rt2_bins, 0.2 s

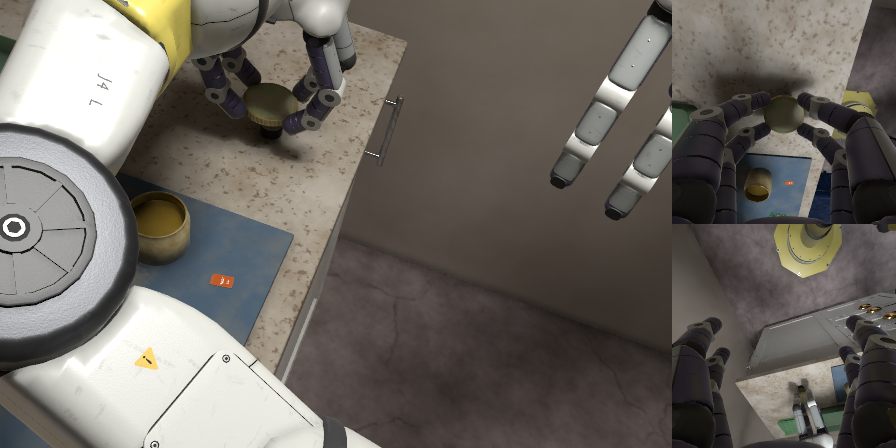R 467 -1 227, 0 0 -100, -46 89 0, 202, tips 29 -117 235, 29 116 235, -29 116 235, -29 -116 235. L 770 262 73, 6 -5 -100, -65 -76 0, 43, tips 30 34 234, 29 -34 234, -29 -36 234, -29 37 234. Camera 179 605 667, 49 -42 -77, -47 -87 17

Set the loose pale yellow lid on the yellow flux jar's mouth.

0 128 128 128 128 128 128 0 128 128 128 128 128 128 128 128 128 128 128 128 125 134 132 128 128 128 220 128 128 128 128 128 128 128 128 128 128 128 128
